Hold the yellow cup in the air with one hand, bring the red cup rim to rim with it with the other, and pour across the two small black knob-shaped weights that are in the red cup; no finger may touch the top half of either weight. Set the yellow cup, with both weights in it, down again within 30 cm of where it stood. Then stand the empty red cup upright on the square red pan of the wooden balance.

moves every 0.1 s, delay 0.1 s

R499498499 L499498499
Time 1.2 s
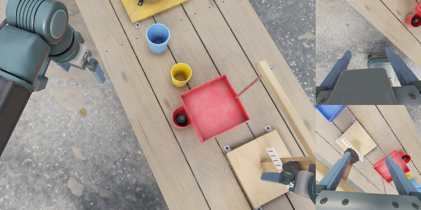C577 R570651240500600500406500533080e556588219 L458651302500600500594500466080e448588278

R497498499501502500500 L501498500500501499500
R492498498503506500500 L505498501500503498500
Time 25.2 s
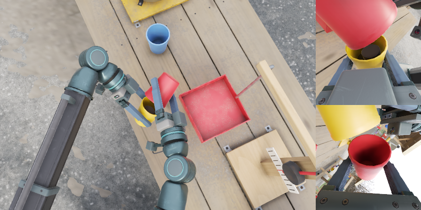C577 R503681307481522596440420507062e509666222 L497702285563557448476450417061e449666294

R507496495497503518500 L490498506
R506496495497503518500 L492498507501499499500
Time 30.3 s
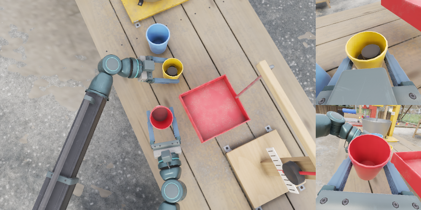C577 R501706292482513597598500518062e506698207 L519726331590544509510500400061e454698301

hold
hold
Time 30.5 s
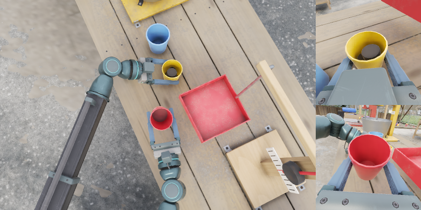C577 R501709292482512598598500518062e506701207 L519728331590542509510501400061e453701301

L500499500500500500519
L500499500500500500500
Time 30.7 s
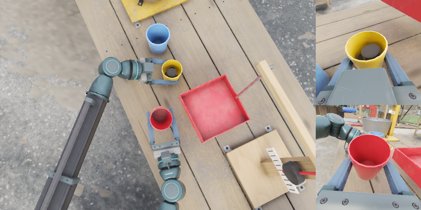C577 R501709292482512598598500518062e506701207 L519728331590542509510501400061e454701301

hold
hold
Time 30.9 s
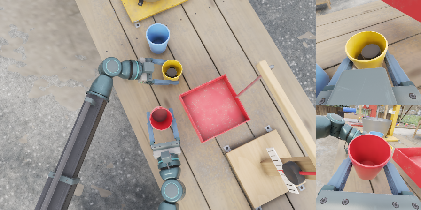C577 R501709292482512598598500518062e506701207 L519728331590542509510501400065e454701301

L500498499
hold
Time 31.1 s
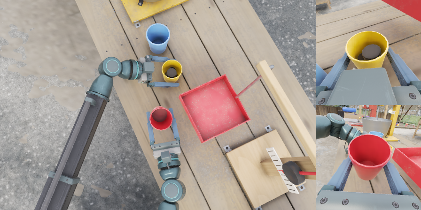C577 R501709292482512598598500518062e506701207 L519728331590543509510501400080e454701301

L499498499
L493498499
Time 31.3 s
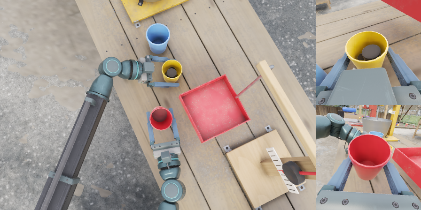C577 R501709292482512598598500518062e506701207 L519728331590542509510501400080e454701301

L486498498500500500500
L477498497
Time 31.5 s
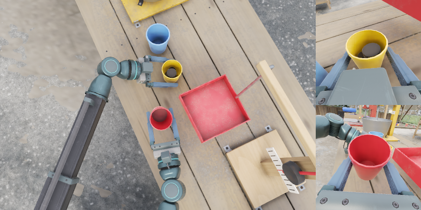C577 R501709292482512598598500518062e506701207 L517728330590543509510501400080e453701301

L471498496
L471498496
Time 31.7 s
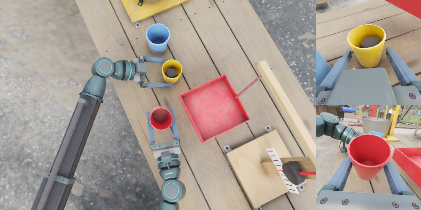C577 R501709292482512598598500518062e506701207 L512728330590543509510500400080e448701301

L475498497
L485498498
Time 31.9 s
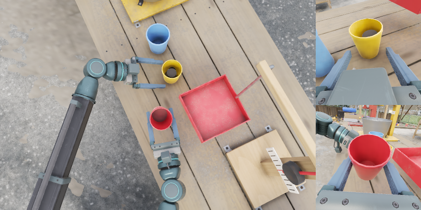C577 R501709292482512598598500518062e506701207 L505728329590543509510501400080e443701300

L495498498
L499498499
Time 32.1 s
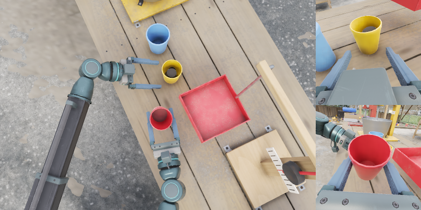C577 R501709292482512598598500518062e506701207 L503728329590543509510501400080e439701299

R500498499
hold
hold
